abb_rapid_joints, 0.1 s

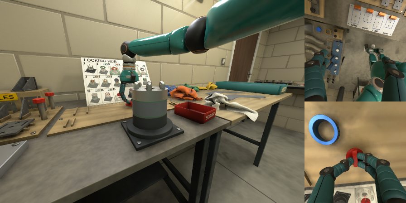R joints 95 56 -68 59 90 -88 -53, 632 -296 891, 0 3 -100, 22 98 3, 5, tips 0 -11 144, 12 11 146, -12 12 146. L joints 27 135 19 85 -44 114 -72, 339 403 1263, 0 0 -100, 0 -100 0, 126, tips 0 75 145, 12 -74 147, -12 -74 147. Torso joints 434. Base. Head -40 15. Camera 175 -60 1019, 74 -62 -26, -64 -77 0
T_ROB_R: MoveAbsJ [94.7,55.5,-67.7,58.9,90.2,-88.3,-53.5], vmax, fine, tool0;
T_ROB_R: g_MoveTo 5.1;
T_ROB_R: Set_thumb [0.0,-10.9,144.1];
T_ROB_R: Set_index [11.5,11.0,145.6];
T_ROB_R: Set_middle [-11.5,11.7,145.7];
T_ROB_L: MoveAbsJ [27.3,135.1,18.8,84.9,-44.0,113.5,-72.1], vmax, fine, tool0;
T_ROB_L: g_MoveTo 126.1;
T_ROB_L: Set_thumb [0.0,75.1,145.4];
T_ROB_L: Set_index [11.5,-74.0,146.6];
T_ROB_L: Set_middle [-11.5,-74.0,146.5];
Set_torso [433.7];
Set_base [0.0,0.0,0.0];
Set_head [-40.0,15.0];

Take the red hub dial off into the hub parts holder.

T_ROB_R: MoveAbsJ [95.3,55.7,-69.4,58.9,91.3,-87.4,-53.5], vmax, fine, tool0;
T_ROB_R: g_MoveTo 0.0;
T_ROB_R: Set_thumb [0.0,22.0,121.8];
T_ROB_R: Set_index [11.5,-17.0,129.7];
T_ROB_R: Set_middle [-11.5,-16.6,130.2];
T_ROB_L: MoveAbsJ [27.3,135.0,18.8,85.0,-44.1,113.5,-72.1], vmax, fine, tool0;
Set_base [0.0,-0.1,0.0];
